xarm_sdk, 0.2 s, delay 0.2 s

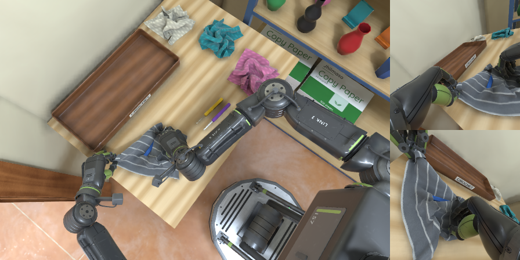R 541 5 15, 4 -1 -100, 94 -34 4, 16, tips 15 31 124, 21 62 125, 4 63 125, -13 63 121, -27 65 110. L 650 153 70, 0 -40 -92, -77 59 -26, 0, tips 16 -44 122, 21 -57 125, 4 -54 124, -12 -52 122, -27 -54 109. Base. Camera 375 97 933, 14 -21 -97, -81 -59 1
right.set_servo_cartesian([541.4, 5.3, 15.3, 177.7, -0.2, 70.0])
right.set_gripper_position(145)
right.move_thumb(15.1, 31.2, 124.0)
right.move_index(21.1, 62.2, 125.3)
right.move_middle(4.0, 62.9, 124.8)
right.move_ring(-12.7, 62.8, 121.3)
right.move_little(-27.0, 65.1, 109.5)
left.set_servo_cartesian([649.6, 152.6, 70.0, -164.3, -17.8, -132.5])
left.set_gripper_position(0)
left.move_thumb(15.6, -43.7, 122.2)
left.move_index(21.1, -56.7, 125.2)
left.move_middle(4.2, -54.1, 123.9)
left.move_ring(-12.5, -51.7, 121.7)
left.move_little(-27.4, -53.5, 109.5)
base.move(0.0, 0.0, 0.0)

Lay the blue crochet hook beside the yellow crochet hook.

right.set_servo_cartesian([521.8, -2.1, 14.5, 177.7, -0.1, 70.0])
right.set_gripper_position(168)
right.move_thumb(15.0, 28.9, 124.5)
right.move_index(21.1, 62.3, 125.1)
right.move_middle(4.0, 62.6, 124.5)
right.move_ring(-12.7, 62.9, 121.3)
right.move_little(-27.1, 65.2, 109.5)
left.set_servo_cartesian([649.6, 152.4, 70.0, -164.3, -17.8, -132.5])
left.move_thumb(16.6, -51.3, 119.3)
left.move_index(20.2, -50.6, 122.6)
left.move_middle(4.3, -53.0, 123.4)
left.move_ring(-12.5, -52.5, 121.8)
base.move(0.0, -0.1, 0.0)
